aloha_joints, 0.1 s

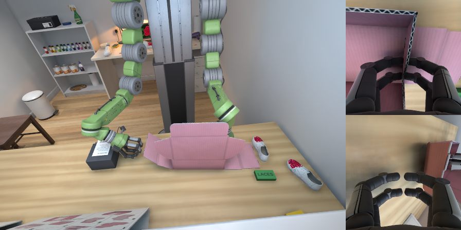R joints 28 6 15 68 90 -132 -58, 467 -221 36, 7 69 -72, 8 72 69, 7, tips 18 -13 128, 18 9 127, -18 10 127, -18 -10 127. L joints -4 9 13 78 43 -124 -48, 510 167 23, 0 0 -100, 9 100 0, 0, tips 19 9 130, 18 -6 130, -18 -7 130, -18 8 131. Torso joints 722. Base. Camera 983 -28 683, -77 -1 -64, 6 99 -9
[-0.072, 0.155, 0.227, 1.357, 0.746, -2.156, -0.842, 0.00, 0.019, 0.009, 0.130, 0.018, -0.006, 0.130, -0.018, -0.007, 0.130, -0.018, 0.008, 0.131, 0.491, 0.107, 0.260, 1.195, 1.572, -2.307, -1.014, 0.05, 0.018, -0.013, 0.128, 0.018, 0.009, 0.127, -0.018, 0.010, 0.127, -0.018, -0.010, 0.127, 0.722, 0.000, 0.000, 0.000]

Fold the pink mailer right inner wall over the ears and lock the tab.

[-0.073, 0.157, 0.224, 1.354, 0.744, -2.152, -0.844, 0.00, 0.019, 0.004, 0.128, 0.018, -0.001, 0.128, -0.018, 0.001, 0.125, -0.018, -0.002, 0.125, 0.489, 0.106, 0.261, 1.197, 1.570, -2.306, -1.012, 0.13, 0.018, -0.016, 0.130, 0.018, 0.016, 0.131, -0.018, 0.015, 0.130, -0.018, -0.015, 0.130, 0.722, 0.000, 0.000, 0.000]
